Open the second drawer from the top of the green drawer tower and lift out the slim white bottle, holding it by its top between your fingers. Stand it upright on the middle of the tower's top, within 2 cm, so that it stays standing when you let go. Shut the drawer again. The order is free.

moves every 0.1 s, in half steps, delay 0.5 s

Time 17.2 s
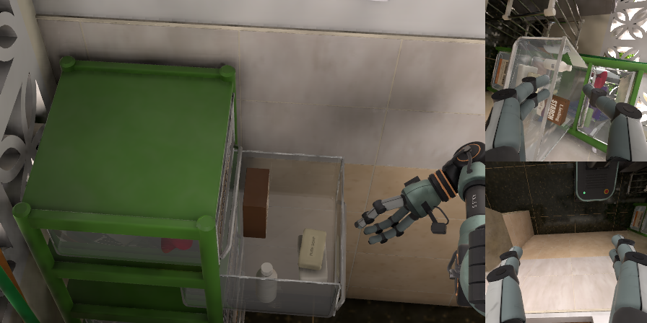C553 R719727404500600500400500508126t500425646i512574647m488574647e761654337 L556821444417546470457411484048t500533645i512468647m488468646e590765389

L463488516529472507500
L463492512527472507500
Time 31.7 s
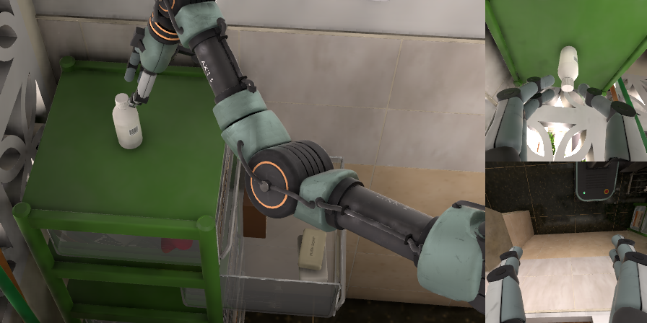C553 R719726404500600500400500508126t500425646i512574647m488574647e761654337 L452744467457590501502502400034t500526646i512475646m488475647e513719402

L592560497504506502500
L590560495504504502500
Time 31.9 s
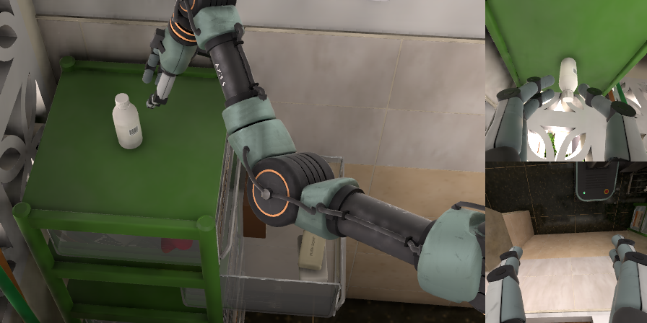C553 R719727404500600500400500508126t500425646i512574647m488574647e761654337 L460747468457590500501501400034t500526646i512475646m488475647e514723400

L590562495504504500500
L586564493502504500500
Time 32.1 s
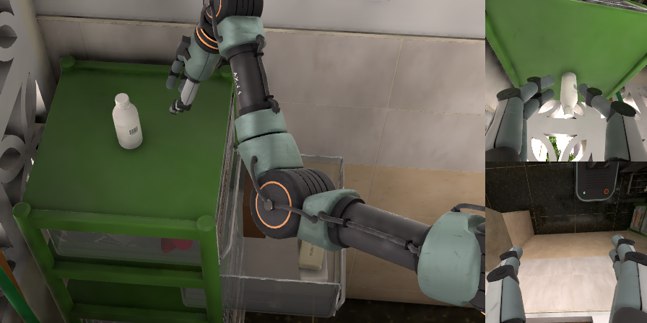C553 R719727404500600500400500508126t500425646i512574647m488574647e761654337 L470753469456590500500500400034t500526646i512475646m488475647e515729398

L588568491
L585566489502500500500
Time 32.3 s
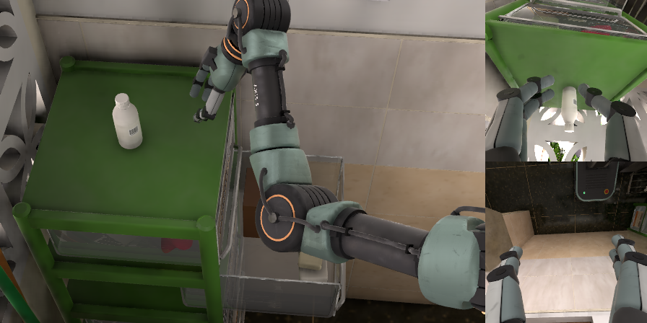C553 R719727404500600500400500508126t500425646i512574647m488574647e761654337 L480759469455589502498501400034t500526646i512475646m488475647e517735395

L583566488
L581568488500500500500
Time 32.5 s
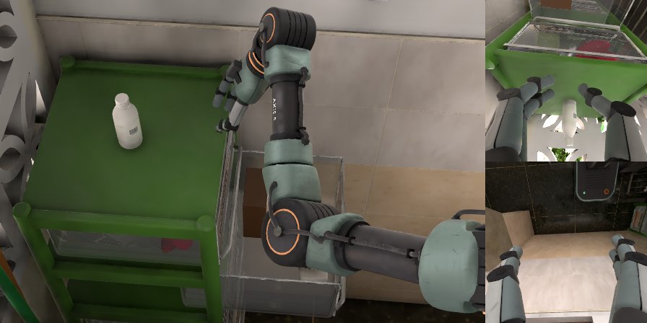C553 R719727404500600500400500508126t500425646i512574647m488574647e761654337 L489765469454589504496503400034t500526646i512475646m488475647e520741392

L581570486
L581570486498500500500
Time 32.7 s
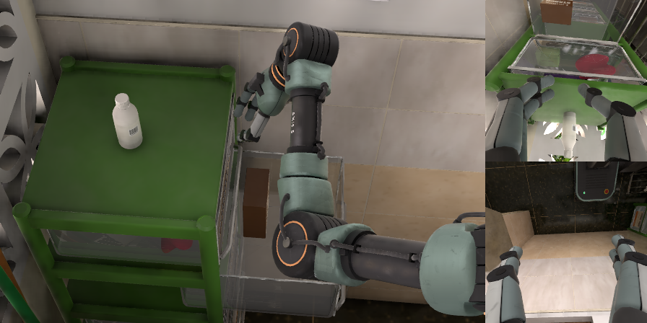C553 R719727404500600500400500508126t500425646i512574647m488574647e761654337 L498772468454589506494503400034t500526646i512475646m488475647e524747390

L579570486
L579572486498500500500
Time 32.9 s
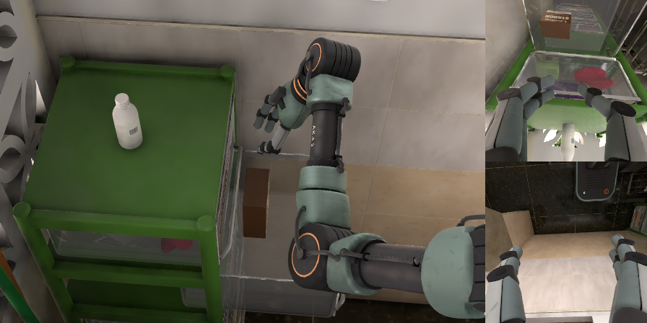C553 R719727404500600500400500508126t500425646i512574647m488574647e761654337 L507780468454589506494504400034t500526646i512475646m488475647e530753388

L577574486498500498500
L575578484496500498500
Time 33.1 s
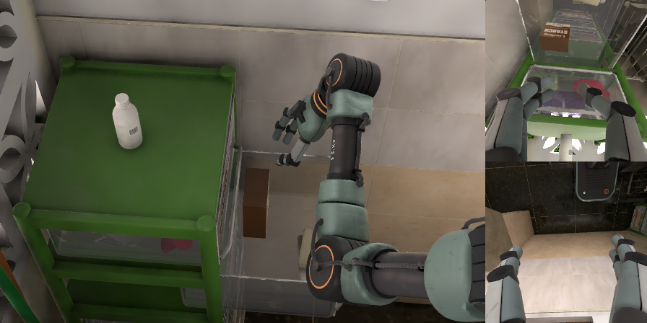C553 R719727404500600500400500508126t500425646i512574647m488574647e761654337 L516787466454589506494504400034t500526646i512475646m488475647e537759387

L569578487
L567584485498500500500
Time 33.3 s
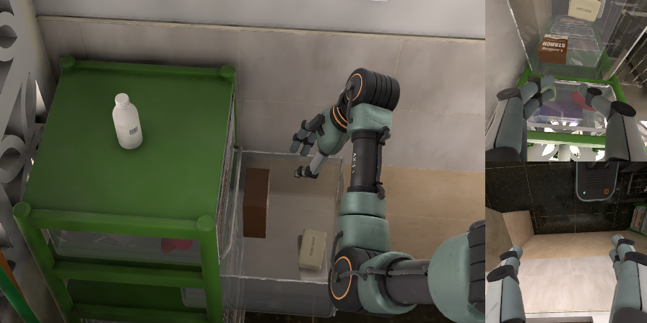C553 R719727404500600500400500508126t500425646i512574647m488574647e761654337 L525795465454589506494504400034t500526646i512475646m488475647e546764385

L557588484498502500500
L547592485
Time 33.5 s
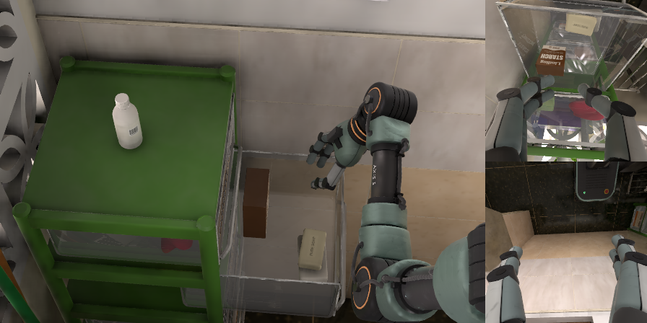C553 R719727404500600500400500508126t500425646i512574647m488574647e761654337 L533802463454589505494503400034t500526646i512475646m488475647e554767383

L535586486500504498500
L523570490
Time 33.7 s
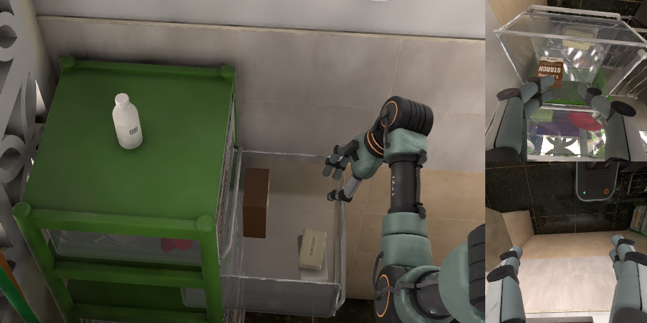C553 R719727404500600500400500508126t500425646i512574647m488574647e761654337 L541811462454589504494501400034t500526646i512475646m488475647e562770381

L511542493
L504518496
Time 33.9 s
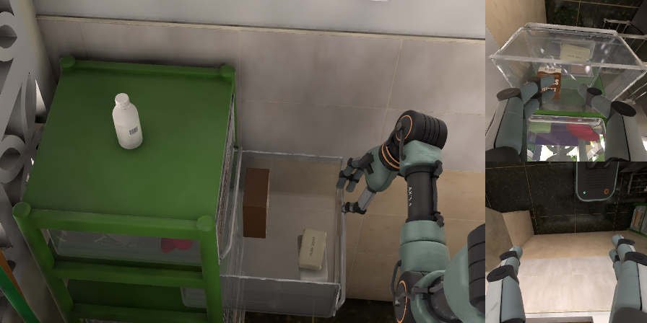C553 R719727404500600500400500508126t500425646i512574647m488574647e761654337 L548820460454589503494500400034t500526646i512475646m488475647e569771379

hold
hold
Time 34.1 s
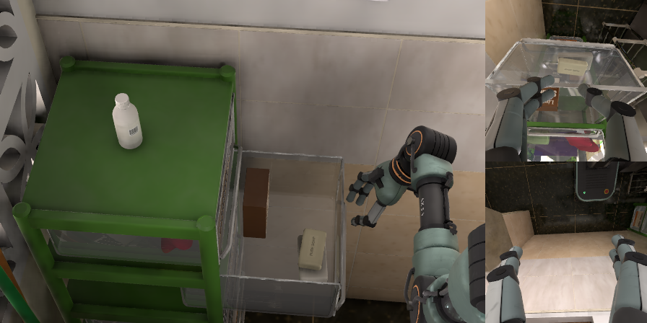C553 R720727404500600500400500508126t500425646i512574647m488574647e761654337 L553829459454589502493499400034t500526646i512475646m488475647e574771378

hold
hold
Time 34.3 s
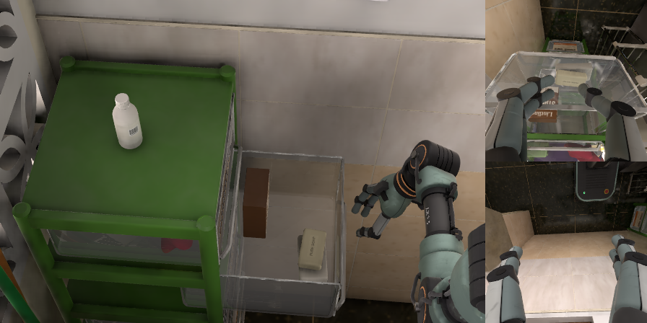C553 R720727404500600500400500508126t500425646i512574647m488574647e761654337 L556838458455589503492499400034t500526646i512475646m488475647e576771378

hold
L496498500
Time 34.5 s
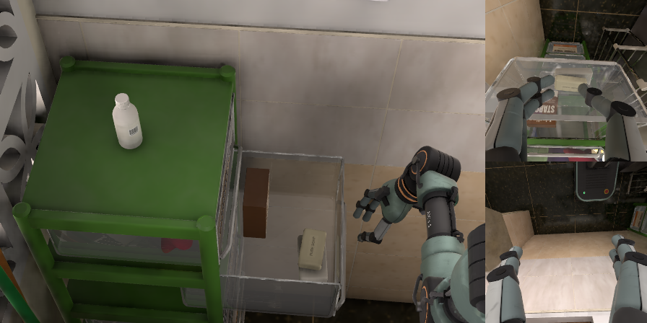C553 R719727404500600500400500508126t500425646i512574647m488574647e761654337 L557840458455589503492499400034t500526646i512475646m488475647e577771378

L494498501
hold
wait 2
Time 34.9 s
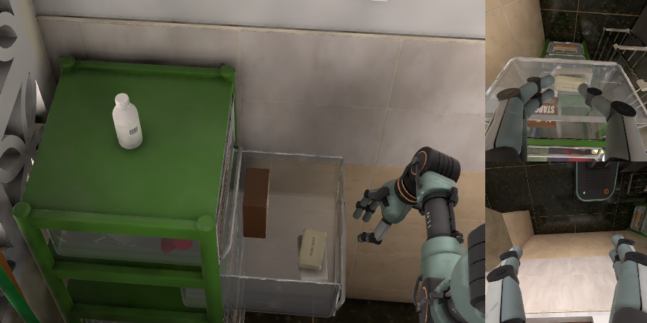C553 R719727404500600500400500508126t500425646i512574647m488574647e761654337 L557840457455589503492500400034t500526646i512475646m488475647e576771378

L482498500
L464498502
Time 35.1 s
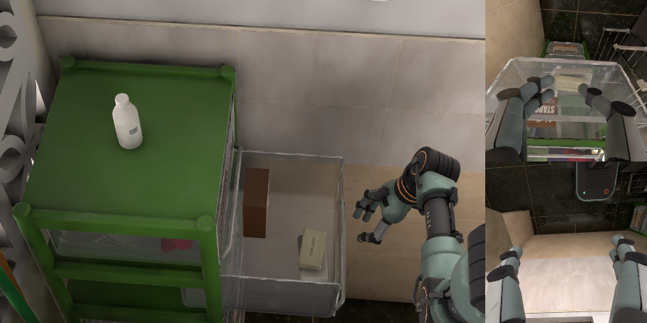C553 R720727404500600500400500508126t500425646i512574647m488574647e761654337 L556840458455589503492500400034t500526646i512475646m488475647e576771378

L448500501502500502500
L440500502502500504500
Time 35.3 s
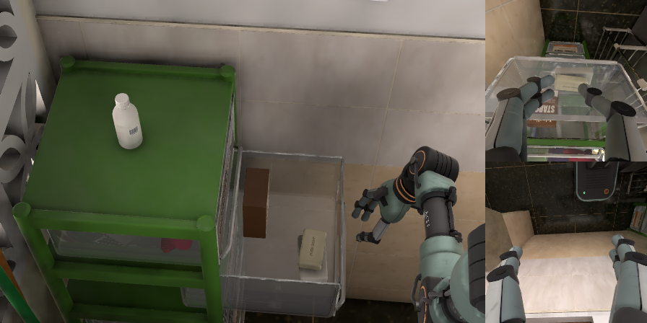C553 R719727404500600500400500508126t500425646i512574647m488574647e761654337 L556840458455589503492500400034t500526646i512475646m488475647e576771378

L428500501501500508500
L420500504499500510500
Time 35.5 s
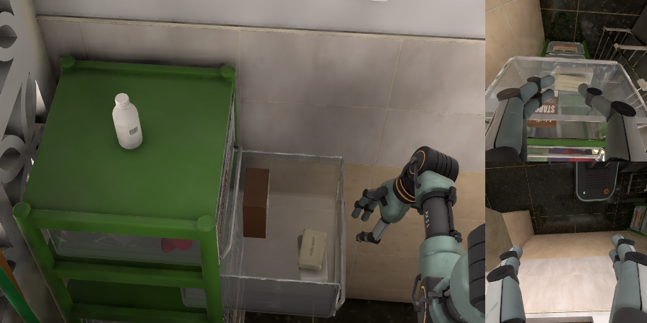C553 R719727404500600500400500508126t500425646i512574647m488574647e761654337 L556840458455589503492500400034t500526646i512475646m488475647e576771378

L414498505501500510500
L410498503501500510500
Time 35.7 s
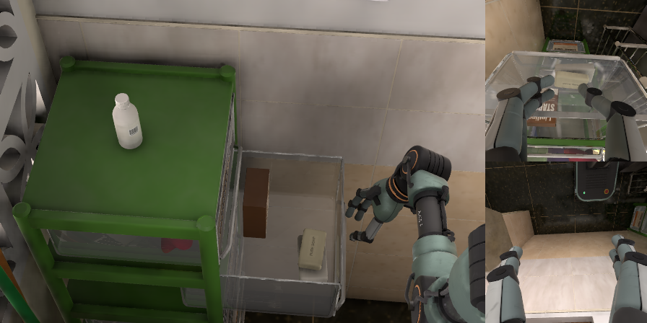C553 R720727404500600500400500508126t500425646i512574647m488574647e761654337 L551840458455589503492500400034t500526646i512475646m488475647e573771378

L410498503501500510500
L410498503501500510500
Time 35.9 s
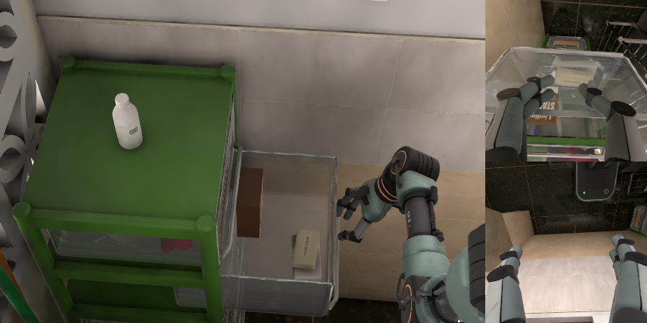C553 R720727404500600500400500508126t500425646i512574647m488574647e761654337 L545840459453588504492500400034t500526646i512475646m488475646e570771378

L412498505501500510500
L412498505501500510500
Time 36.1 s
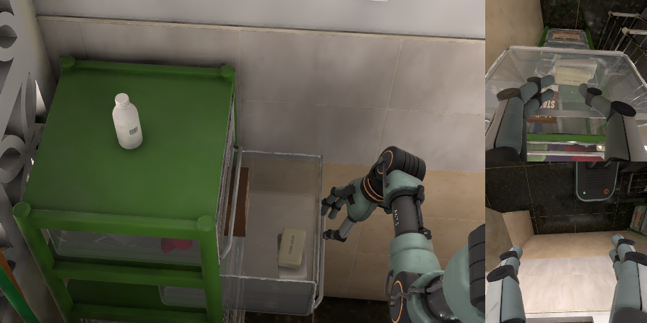C553 R720727404500600500400500508126t500425646i512574647m488574647e761654337 L537840459450587504492500400034t500526646i512475646m488475646e566771380

L414500505501500510500
L414500503503500508500m500500501
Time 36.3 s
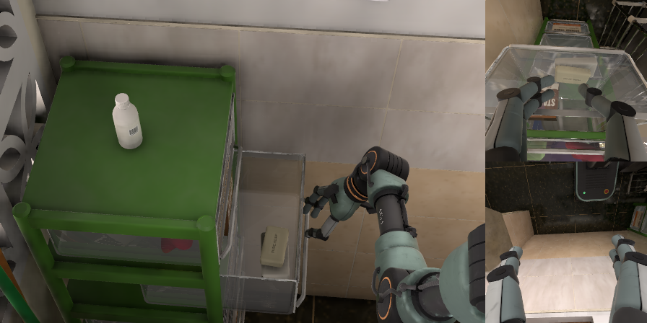C553 R719727404500600500400500508126t500425646i512574647m488574647e761654337 L528840460447585504492500400034t500526646i512475646m488475646e561770380

L428498503503500506500
L442498502
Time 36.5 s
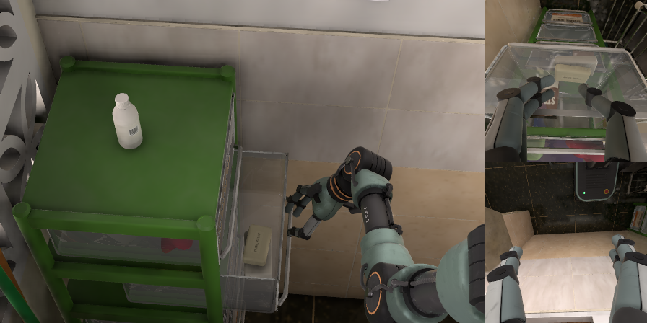C553 R719727404500600500400500508126t500425646i512574647m488574647e761654337 L518840461444583504492500400034t500526646i512475646m488475646e557768382

L460498502
L472498499
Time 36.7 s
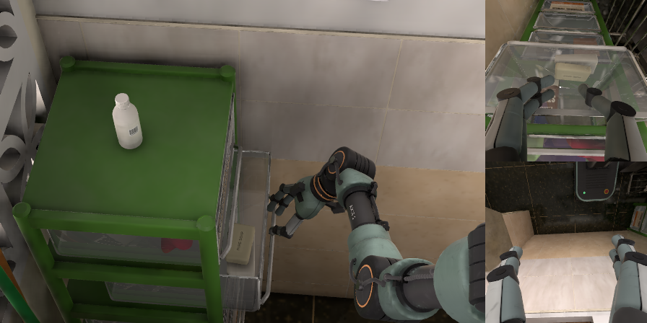C553 R719727404500600500400500508126t500425646i512574647m488574647e761654337 L509840462441581505492500400034t500526646i512475646m488475646e553766384

L484498500
L490498499
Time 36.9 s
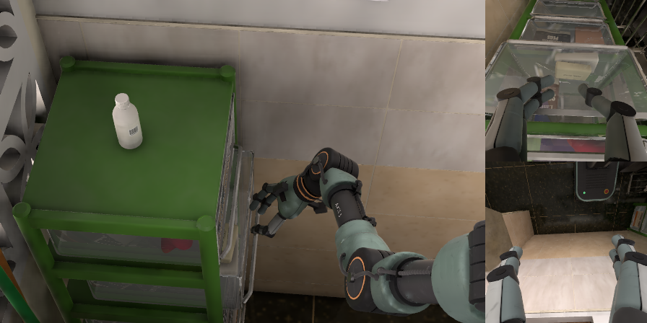C553 R719727404500600500400500508126t500425646i512574647m488574647e761654337 L500840462439579505492500400034t500526646i512475646m488475647e549764386

L494498499
L496498498m500499500
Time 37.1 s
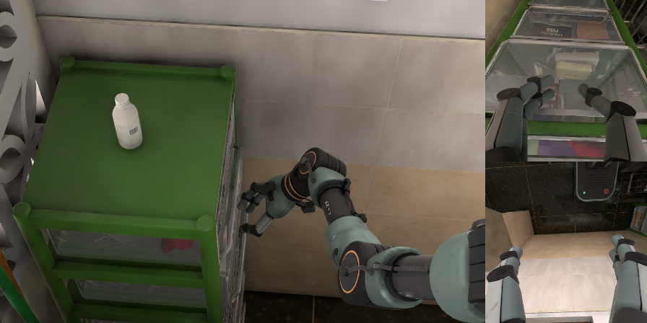C553 R719727404500600500400500508126t500425646i512574647m488574647e761654337 L495840463439579505492500400034t500526646i512475646m488475647e547763388

L506496497
L520494496500498500500
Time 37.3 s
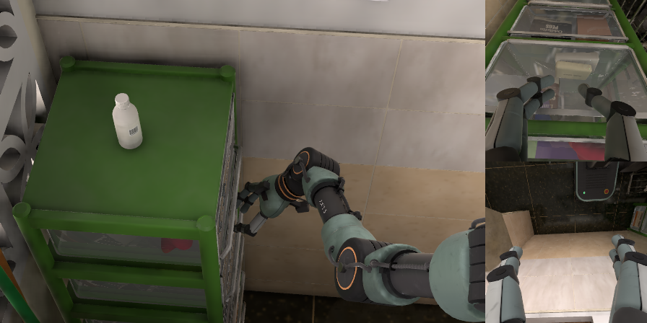C553 R719727404500600500400500508126t500425646i512574647m488574647e761654337 L493840463439579505491500400034t500526646i512475646m488475647e546762389

L544490494
L560486494
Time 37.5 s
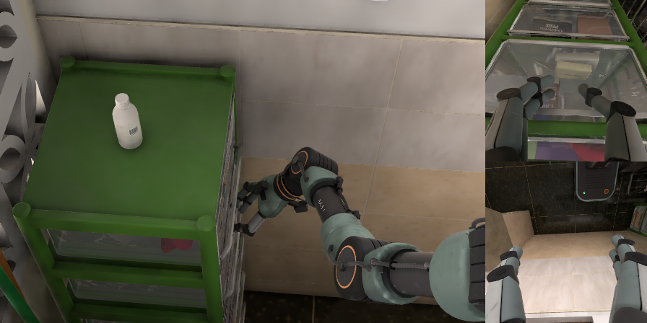C553 R719727404500600500400500508126t500425646i512574647m488574647e761654337 L492840463439579506491500400034t500526646i512475646m488476647e546761389

L568484493
L562484494
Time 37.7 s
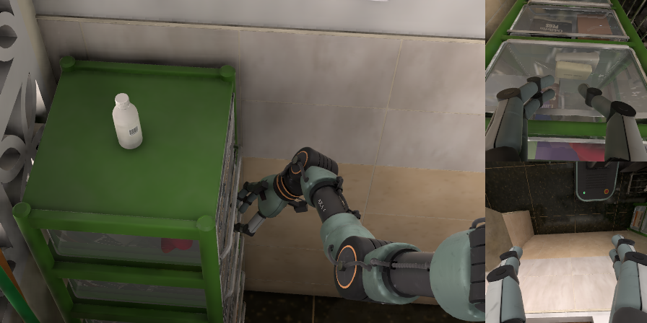C553 R720727404500600500400500508126t500425646i512574647m488574647e761654337 L492840463439579506491500400034t500526646i512475646m488476647e545761389

L548490495
L526492497
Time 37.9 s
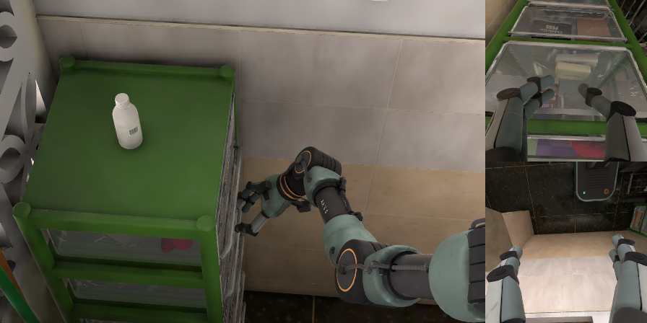C553 R719727404500600500400500508126t500425646i512574647m488574647e761654337 L495839463439579505492500400034t500526646i512475646m488475647e546762388

R498498498 L512496497
hold
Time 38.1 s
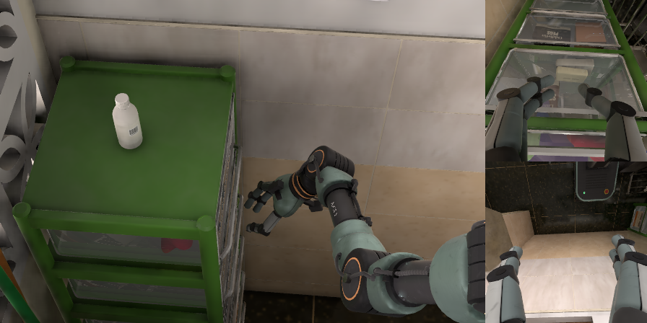C553 R719727404500600500400500508126t500425646i512574647m488574647e761654337 L502838462439579505492500400034t500526646i512475646m488475647e548764386

hold
hold
